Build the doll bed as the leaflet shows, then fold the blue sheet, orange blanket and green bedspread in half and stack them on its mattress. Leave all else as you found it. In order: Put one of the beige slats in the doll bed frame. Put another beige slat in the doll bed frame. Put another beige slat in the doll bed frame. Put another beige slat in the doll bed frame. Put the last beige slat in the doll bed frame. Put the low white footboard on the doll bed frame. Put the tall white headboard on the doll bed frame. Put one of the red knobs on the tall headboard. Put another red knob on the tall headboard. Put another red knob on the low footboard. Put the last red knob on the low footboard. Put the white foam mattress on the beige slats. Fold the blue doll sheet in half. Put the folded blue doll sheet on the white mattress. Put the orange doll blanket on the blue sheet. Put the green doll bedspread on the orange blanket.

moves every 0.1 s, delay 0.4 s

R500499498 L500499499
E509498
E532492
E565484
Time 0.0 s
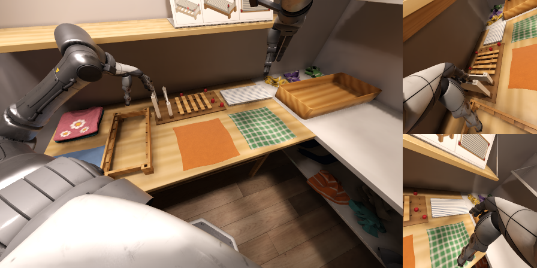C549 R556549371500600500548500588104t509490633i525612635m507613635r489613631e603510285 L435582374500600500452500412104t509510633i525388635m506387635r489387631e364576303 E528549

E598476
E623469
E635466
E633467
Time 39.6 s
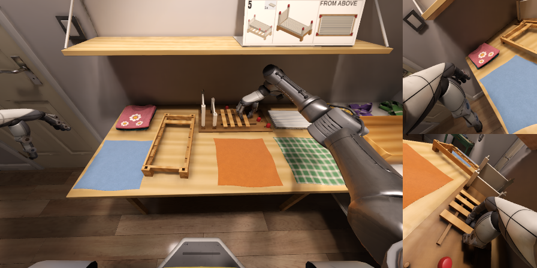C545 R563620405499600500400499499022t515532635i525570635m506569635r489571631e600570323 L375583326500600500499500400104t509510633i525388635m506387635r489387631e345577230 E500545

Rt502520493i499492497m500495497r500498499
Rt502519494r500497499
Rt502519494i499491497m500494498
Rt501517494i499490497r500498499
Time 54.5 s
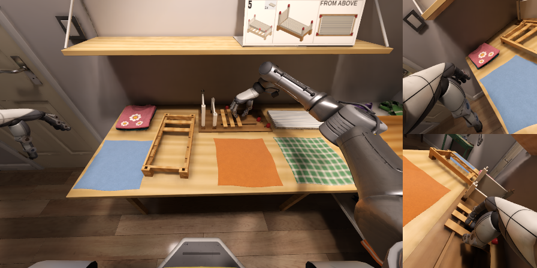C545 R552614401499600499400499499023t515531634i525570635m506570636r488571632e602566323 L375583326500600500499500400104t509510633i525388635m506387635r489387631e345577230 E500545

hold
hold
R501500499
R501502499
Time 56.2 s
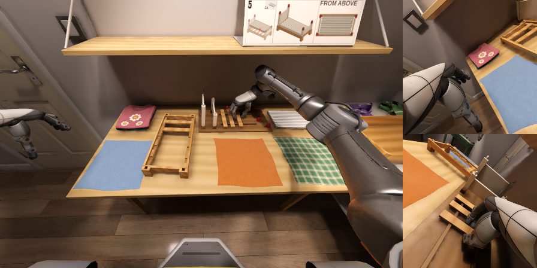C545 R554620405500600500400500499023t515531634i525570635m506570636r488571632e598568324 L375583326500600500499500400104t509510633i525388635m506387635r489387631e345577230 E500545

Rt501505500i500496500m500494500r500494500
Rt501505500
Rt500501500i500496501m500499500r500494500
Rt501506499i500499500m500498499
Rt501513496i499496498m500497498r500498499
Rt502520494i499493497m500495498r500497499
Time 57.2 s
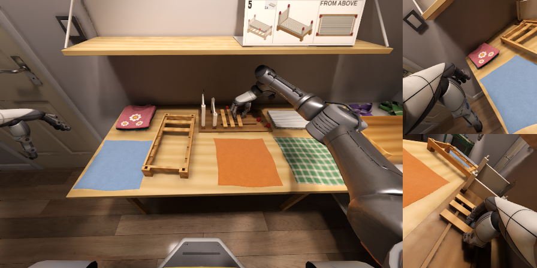C545 R554621405500600500400500499018t516534634i525568635m506567636r488565632e598568324 L375583326500600500499500400104t509510633i525388635m506387635r489387631e345577230 E500545

Rt501518495m500494498
Rt502518494
Rt502518494
R500497498t501518494r500496499e499495501
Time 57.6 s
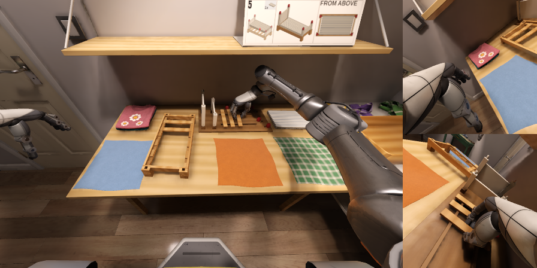C545 R554621405500600500400500499017t516534634i525568635m507567635r488565632e598568324 L375583326500600500499500400104t509510633i525388635m506387635r489387631e345577230 E500545

R500494498t501518494
R501490497t501518494
R501489495t501518494
R500488488t501518494
R500489480t501518494
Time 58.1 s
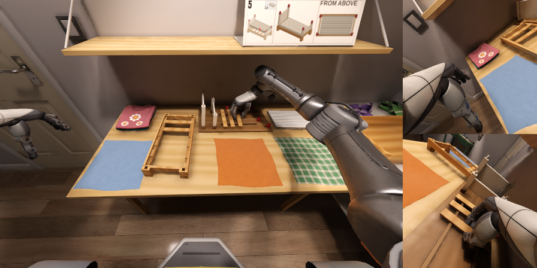C545 R554620405500600500400500499017t516534634i525568635m507567636r488565632e599567324 L375583326500600500499500400104t509510633i525388635m506387635r489387631e345577230 E500545

R500490471t501518494
R499491465t501518494
R498491464500501501500t501518494
R495492466500503501500t501518495
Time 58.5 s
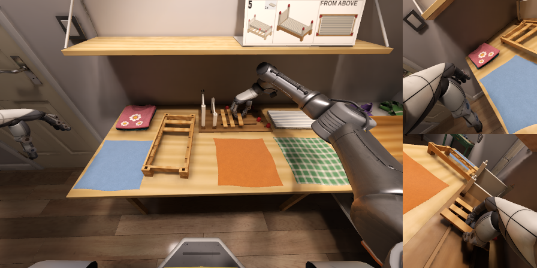C545 R553616401500600500400500499017t516534634i525568635m507567636r488565632e605566321 L375583326500600500499500400104t509510633i525388635m506387635r489387631e346577230 E500545

R491494470499507501500t501518495e521496484
R487495475499511501500t501518495e517497486
R483495480500513502500t501518494e513500488
R481496483501515502500t501518494r501496498
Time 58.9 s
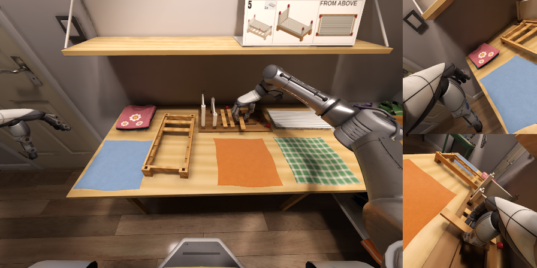C545 R552612387500600501400500500017t516534634i525568635m507567636r488565632e618567312 L375583326500600500499500400104t509510633i525388635m506387635r489387631e345577230 E500545

R480496483500516502500t501518494
R479496483500516502500t501518494
R480496484501516502500t501518494r500497499
R480496484501516502500t501518494
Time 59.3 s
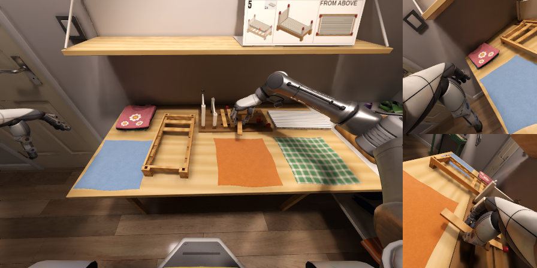C545 R545610377499600501402499518017t516534635i525568635m507567636r488565632e625565306 L375583326500600500499500400104t509510633i525388635m506387635r489387631e345577230 E500545

R480496483501516503500t501518494
R479496483501516502500t501518494
R479496484500516502500t501518494
R478497485500516502500t501518494
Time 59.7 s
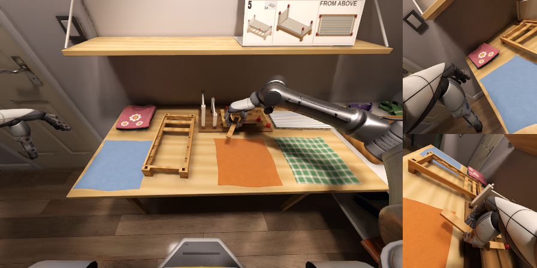C545 R536608371497600502409497541017t516534634i525568635m507567636r489565632e627566303 L375583326500600500499500400104t509510633i525388635m506387635r489387631e345577230 E500545

R476497487501516502500t501518495
R473497491502516502500t501518495
R469498494502516501500t501518494
R467499496501516501500t501518494
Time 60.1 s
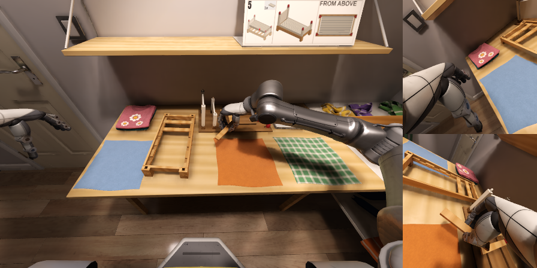C545 R526607364495600504422494562017t516534634i525568635m507567636r489565632e625572304 L375583326500600500499500400104t509510633i525388635m506387635r489387631e345577230 E500545

R465499497502516501500t501518494
R465499497502516501500t501518494
R465499497502516501500t501518494e454509522
R465499498502516500500t501518494
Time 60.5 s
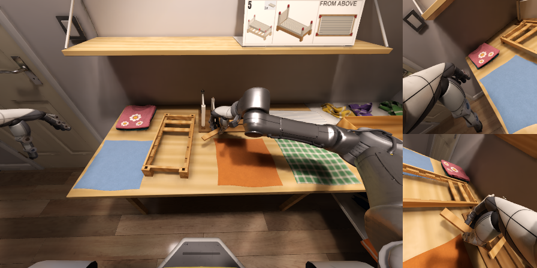C545 R513606361495600508440491579017t516534634i525568635m507567636r489565632e612580312 L375583326500600500499500400104t509510633i525388635m506387635r489387631e345577230 E500545

R465499498502515500500t501518494
R464499497502515501500t501518495
R464500497503516500500t501518495
R464501498504515498500t501518494
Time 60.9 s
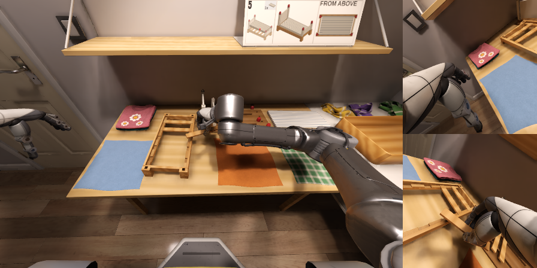C545 R498606360495599511461488591017t516534634i525568635m507567636r489565632e593584322 L375583326500600500499500400104t509510633i525388635m506387635r489387631e345577230 E500545

R464502498505513497500t501518494e445497507
R466504497506512497500t501518494e449495504
R474506498505509497500t501518494e461489504
R483506498503506497500t501518494e476484505
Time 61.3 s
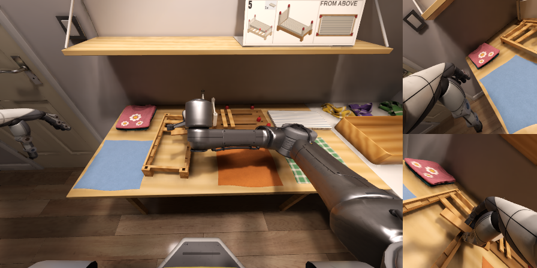C545 R482606360499599515484485598017t516534635i525568635m507567636r489565632e569587328 L376583326500600500499500400104t509510633i525388635m506387635r489387631e346577230 E500545

R492505499502503499500t501518494e488487504
R498503499t501518494e496492502
R501502499t501518495m499494498e500496501
R501500499t501518495
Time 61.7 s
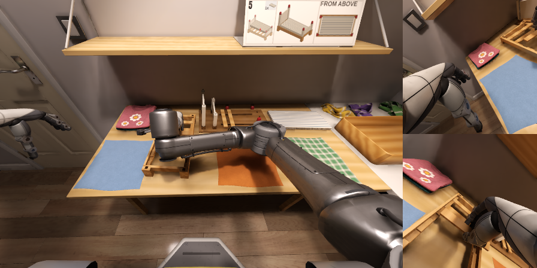C545 R469609360507597522499478598017t516534634i525568635m507567636r489565632e552582330 L376583326500600500499500400104t509510633i525388635m506387635r489387631e346577230 E500545

Rt501518495
Rt501518494
Rt501518494
R501500499t501518494
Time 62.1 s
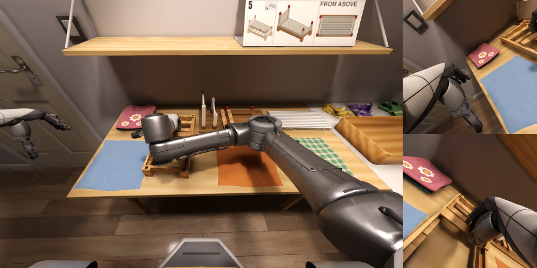C545 R467610360508597523501477597017t516534634i525568635m506567636r489565632e551580330 L376583326500600500499500400104t509510633i525388635m506387635r489387631e346577230 E500545

R501501499501499501500t501518494
R501502499502498501500t501518494
R502503499t501518494
R501504499t501518495
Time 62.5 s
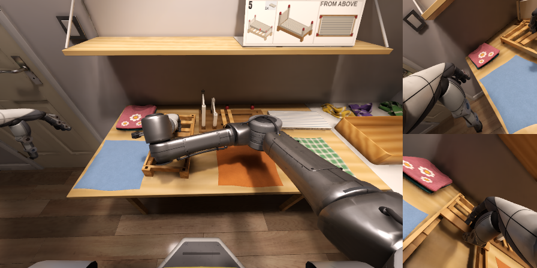C545 R467610360507597523501477597017t516534634i525568635m506567636r489565632e552580330 L376583326500600500499500400104t509510633i525388635m506387635r489387631e346577230 E500545

R501504499500500501500t501518495
R501504499t501518494
R501504499t501518494
R501504499t501518494
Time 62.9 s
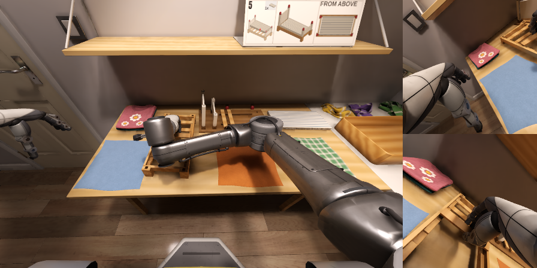C545 R467612360506597525499475597017t516534634i525568635m506567636r489565632e553581330 L376583326500600500499500400104t509510633i525388635m506387635r489387631e346577230 E500545

R501505499t501517495r500499500
R501506499t501517495m500493497
R501499500t501516495r500499500
Rt501516495
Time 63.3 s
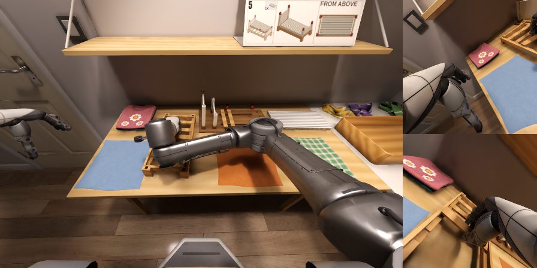C545 R467614360505597525499475597017t516535634i525568635m506567636r489563631e553583330 L376583326500600500499500400104t509510633i525388635m506387635r489387631e346577230 E500545

Rt501517495
Rt501517495
R501500499t501517495
Rt500517495
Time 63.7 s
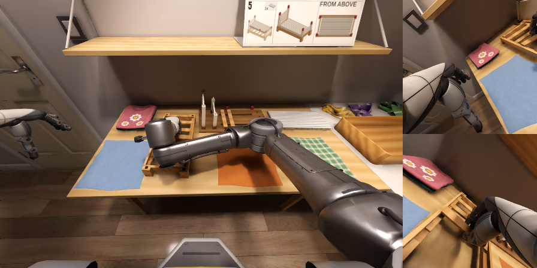C545 R467614360506597525499475597017t516534634i525568635m506567636r489563631e553583330 L376584327500600500499500400104t509510633i525388635m506387635r489387631e346577230 E500545

Rt500517495
R501500499501500500500t500517495
R501500498501500499500t500517495
R501500498502501498500t500517495
R501501498502501498500t500517495
R501502498502501497500t500517495e495493502
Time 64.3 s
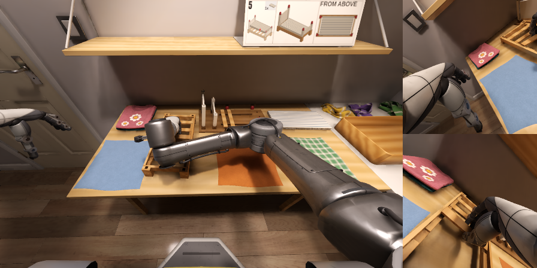C545 R467614360506597525499475597017t516534634i525568635m506567636r489563631e553583330 L376583326500600500499500400104t509510633i525388635m506387635r489387631e346577230 E500545

R501503498502501496500t500516495
R501505499501501497500t500516495i499489497e494489503
R501506499500501498500t500516495m500491496e496489503
R501499499500500501500t500515495e500506498
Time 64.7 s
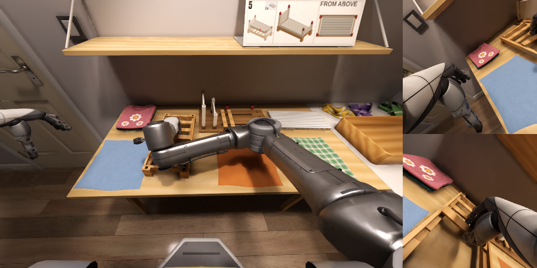C545 R468614360509596528500472596017t516535634i525568635m506568636r489563631e551581330 L376583326500600500499500400104t509510633i525388635m506387635r489387631e346577230 E500545

Rt500515495
Rt500515495r500498499
Rt500516495m499492497
Rt500517495i498490497r500499500
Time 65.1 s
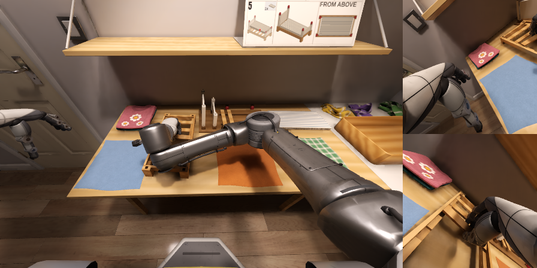C545 R468614360511595529500471596017t516535634i526569636m507568636r489563631e550579331 L376584327500600500499500400104t509510633i525388635m506387635r489387631e346577231 E500545

Rt500517495
Rt500516495
R501498499t500516495e499494502
Rt500516495e500490503
R502498500t500517495e500489503
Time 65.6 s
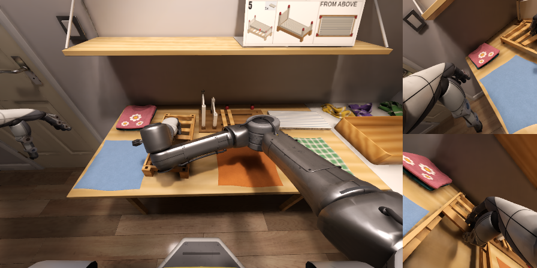C545 R467614360511595529500471596017t516534634i525568635m506567636r489562631e550580330 L376584326500600500499500400104t509510633i525388635m506387635r489387631e346577230 E500545

R502498499t500517495e500490503
R502499499500500499500t500517495
R501500499500500497500t500517495
R501501499499500496500t500517495e494493501
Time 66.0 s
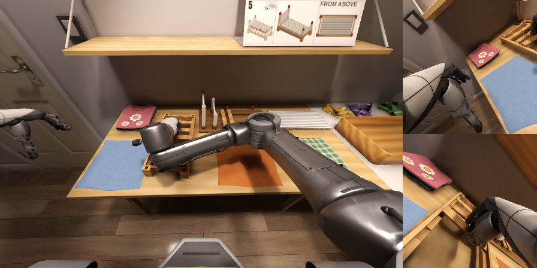C545 R468614360511595529500471596017t516534634i525568635m506567636r489562631e551577331 L376584326500600500499500400104t509510633i525388635m506387635r489387631e346577230 E500545

R500502499499500496500t500517495e494489502
R500502499500500496500t500517495e493488502
R500502499500500497500t500517495e494489502
R501500499t499517495e497495501
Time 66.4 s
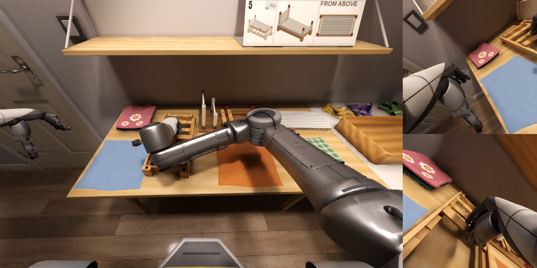C545 R468614360514595528499471596017t516534634i525568635m506567636r489562631e550574332 L376583326500600500499500400104t509510633i525388635m506387635r489387631e346577230 E500545

Rt499517495
Rt499517495
Rt499517495
Rt499517495
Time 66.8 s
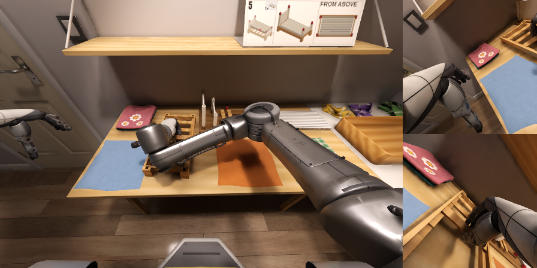C545 R468615360518594528498472596017t516534634i525568635m506567636r489562631e548570333 L376583326500600500499500400104t509510633i525388635m506387635r489387631e346577230 E500545

R501500499t499517495e498494501
R501500498499501501500t499517495e497493501
R501500498498501501500t499517495e497493501
R501500498t499517495e497493501
R501500497498500500500t499517495e499494501
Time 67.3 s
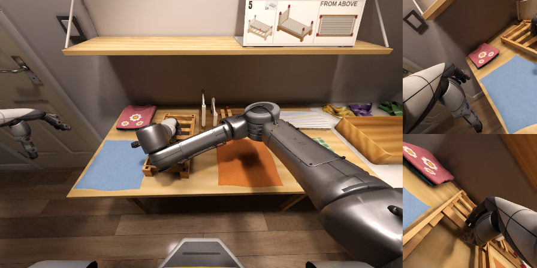C545 R468615360518594528498472596017t516534634i525568635m506567636r489562631e548569333 L376583326500600500499500400104t509510633i525388635m506387635r489387631e346577230 E500545

R501499498496500500500t499517495e500500500
R501499499494500501500t499517495e502501500
R501500500493500501500t499517495
R501500501493500501500t499517495
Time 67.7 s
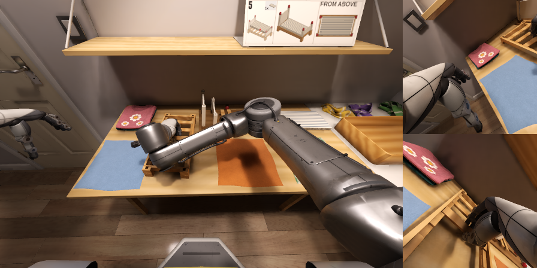C545 R468616359518595525499474597017t516534634i525568635m506567636r489562631e547566333 L376584326500600500499500400104t509510633i525388635m506387635r489387631e346577230 E500545

R501499500494500501500t499517495
R501499500t499517495
Rt499517495
Rt498517495
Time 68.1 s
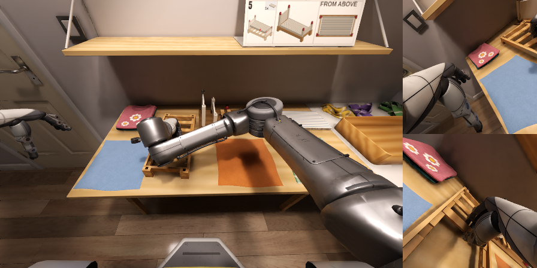C545 R468616359517597516499484599017t516534634i525568635m506567636r489562631e549567334 L376584326500600500499500400104t509510633i525388635m506387635r489387631e346577230 E500545

Rt498517495
R501499499t499510497i499494498m500496498
Rt500502500i500499500m500499500
Rt500499500i500501500m500501500r500501500
hold
Rt500499500i500501500m500501500r500502500
Ri500501500m500501500r500502500
Rt499497500i500504500m500504500r500504500
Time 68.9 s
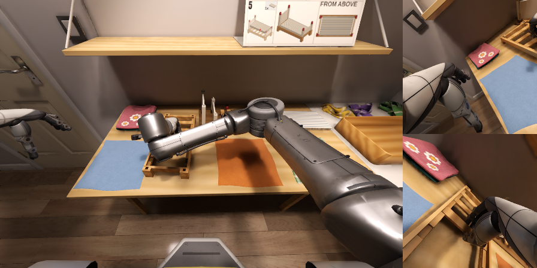C545 R468616359517598513499487599020t515532635i525569636m506568636r489562631e549567334 L376584326500600500499500400104t509510633i525388635m506387635r489387631e346577230 E500545

hold
Ri500502500r500504500
Ri500499500r500506500
Ri500499500m500500499
Rt500501500
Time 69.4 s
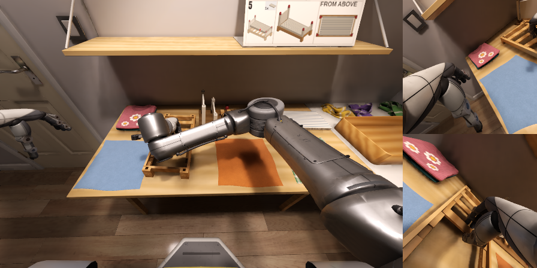C545 R468616359517598513499487599025t515530635i525571636m506571636r489565631e549567334 L376584326500600500499500400104t509510633i525388635m506387635r489387631e346577230 E500545

R501498499
R501497499
R501495499
R501493499m501500500e497491501
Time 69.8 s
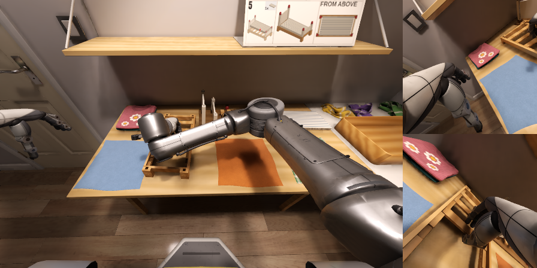C545 R468616359517598513499487599027t515529635i525572636m506572636r489571631e549567334 L376584326500600500499500400104t509510633i525388635m506387635r489387631e346577230 E500545

R501490499e496485502
R501488499e497483502
R501489498e498484502
hold
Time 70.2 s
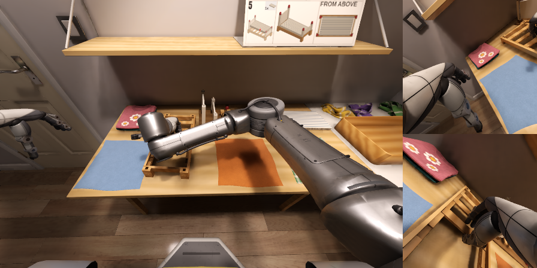C545 R468615359517598513499487599026t515530635i525572636m506572635r489572631e549565334 L376584326500600500499500400104t509510633i525388635m506387635r489387631e346577230 E500545

hold
hold
hold
R506498500499498501500
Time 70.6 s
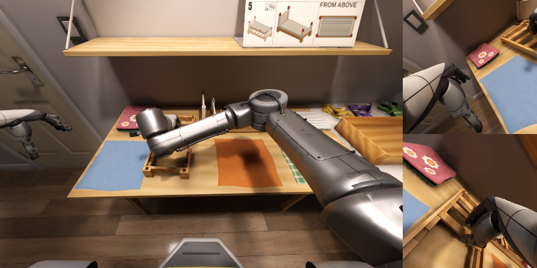C545 R468611359517598513499487599026t515530635i525572636m507572635r489572631e549559335 L376584326500600500499500400104t509510633i525388635m506387635r489387631e346577230 E500545

R512496500497495502500
R520494500496492504500
R525492500495490506500
R529492500494488506500
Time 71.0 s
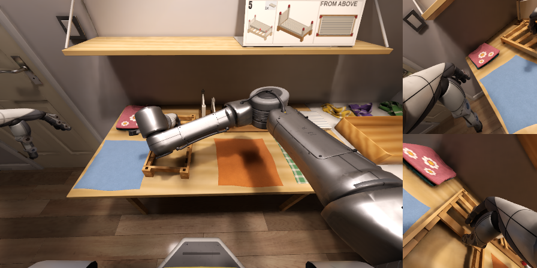C545 R469611359516598513498487599026t515530635i525572636m507572635r489572631e551559335 L376583326500600500499500400104t509510633i525388635m506387635r489387631e346577230 E500545

R530492500493487506500
R530494500494487505500e551498491
R530495500496487504500m500499500e548495489
R530497499497486503500
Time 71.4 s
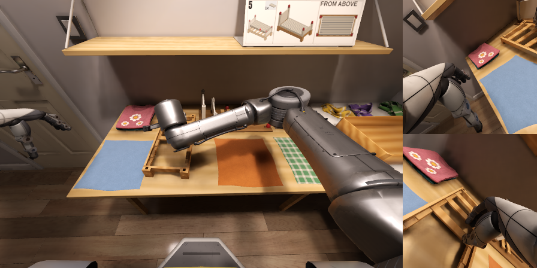C545 R478608359507599507484494599026t515530635i525572636m507572635r489572631e569558334 L376583326500600500499500400104t509510633i525388635m506387635r489387631e346577230 E500545

R530498499498485502500i500499500
R529500499499484501500
R529501499500484500500r500499500
R529500499500484500500
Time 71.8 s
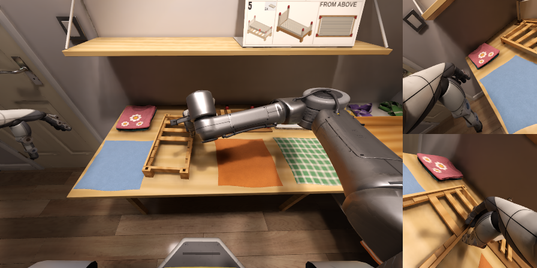C545 R491606359500600501464499593026t515530635i525572636m507571635r489572631e590557329 L376584326500600500499500400104t509510633i525388635m506387635r489387631e346577230 E500545

R529500499499484500500t500501500
R530501499499485500500
R530501499500485500500
R529501500500484500500e525484481
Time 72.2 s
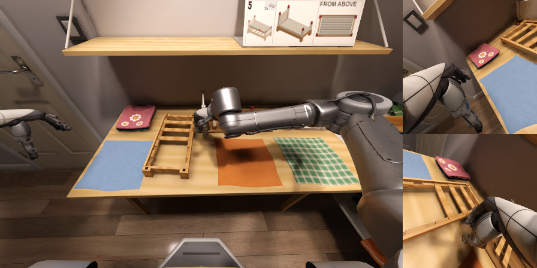C545 R503607359500600501442499581025t515530635i525571636m507571635r489571631e607556321 L376584326500600500499500400104t509510633i525388635m506387635r489387631e346577230 E500545

R528501502500484500500i500499500m500499500
R526501506500484500500
R525503510499484500500
R524503513499484500500
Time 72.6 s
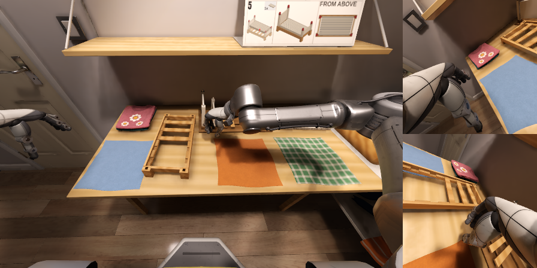C545 R516608358500600501424499565024t515531635i525571636m507571635r489571631e619551313 L375584326500600500499500400104t509510633i525388635m506387635r489387631e345577230 E500545

R523503515500485500500
R522503516501485500500
R522503516500484500500
R522504516500484499500
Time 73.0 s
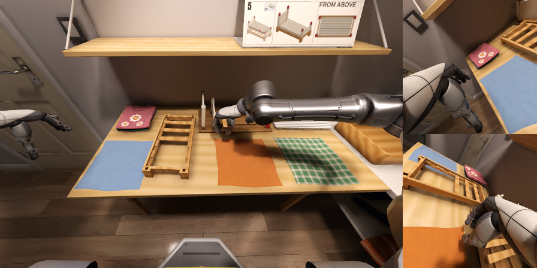C545 R526609363499600500411500545023t515531635i525570636m507570635r489571631e624545308 L375584326500600500499500400104t509510633i525388635m506387635r489387631e345578230 E500545

R520504516500484499500
R518503518500485500500
R516503522500487500500
R511504529500491500500
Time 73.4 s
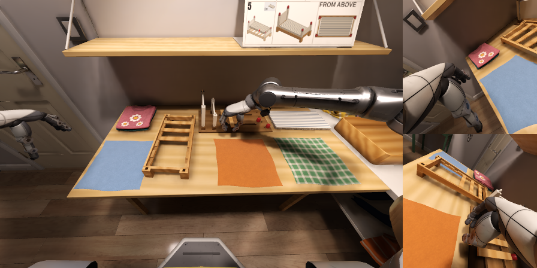C545 R536611370499600500403499522023t515531635i525570636m507570635r489571631e624545308 L375584326500600500499500400104t509510633i525388635m506387635r489387631e345578230 E500545

R506504536500494500500
R502504538501496499500e468507524
R500503537501498499500
R499501533501499499500
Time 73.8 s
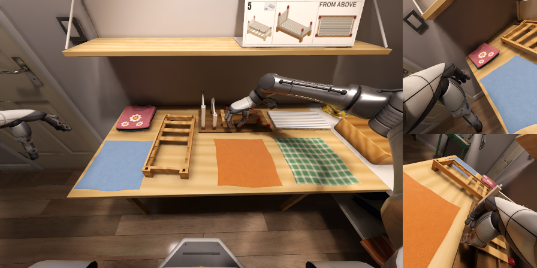C545 R543613381499600500400499504023t515531635i525570636m507570635r489571631e619550313 L375584326500600500499500400104t509510633i525388635m506387635r489387631e345578230 E500545

R499502528
R500504521
R500505515
R500504508
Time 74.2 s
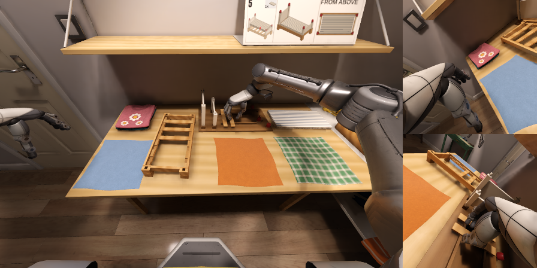C545 R543613397499600499400499499023t515531635i525570636m507570635r489571631e605553322 L375583326500600500499500400104t509510633i525388635m506387635r489387631e345577230 E500545

R501503503
R501501500
hold
hold
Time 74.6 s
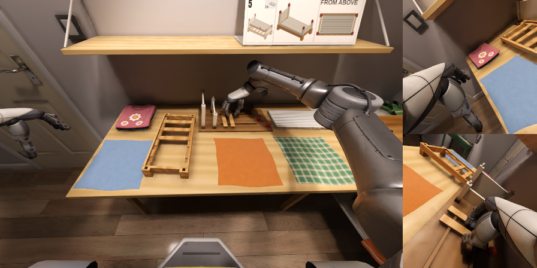C545 R543616404499600500400499499023t515531635i525570636m507570635r489571631e597555326 L375583326500600500499500400104t509510633i525388635m506387635r489387631e345577230 E500545

R501500499
R501502499
R501503499
R501504499
R501504499
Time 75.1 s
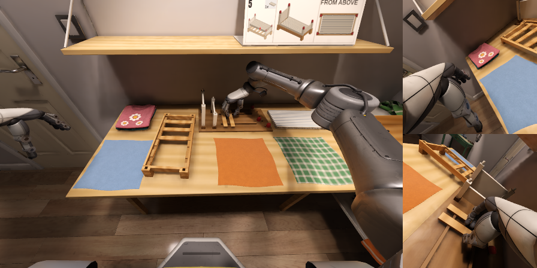C545 R543616405500600500400500499023t515531635i525570636m507570635r489571631e596555327 L375583326500600500499500400104t509510633i525388635m506387635r489387631e345577230 E500545

R502503499
R503502499
R503503498
R503503498
